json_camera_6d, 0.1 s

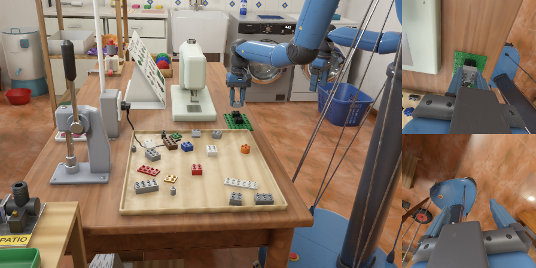R 510 -210 1575, -4 90 43, 65 -31 69, 94. L 147 -129 1497, -3 90 43, 99 -1 11, 31. Base. Camera 1353, 4 -90 -43
{"right": {"position": [0.510, -0.210, 1.575], "rotation": [-0.759, -0.306, 0.575, 0.651, -0.307, 0.695], "gripper": 0.094}, "left": {"position": [0.147, -0.129, 1.497], "rotation": [-0.101, -0.429, 0.898, 0.994, -0.012, 0.106], "gripper": 0.031}, "base": [0.000, 0.000, 0.000]}

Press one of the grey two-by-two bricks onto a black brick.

{"right": {"position": [0.510, -0.210, 1.575], "rotation": [-0.759, -0.306, 0.575, 0.651, -0.306, 0.695], "gripper": 0.094}, "left": {"position": [0.148, -0.129, 1.496], "rotation": [-0.101, -0.429, 0.897, 0.994, -0.013, 0.106], "gripper": 0.020}, "base": [0.000, 0.000, 0.000]}
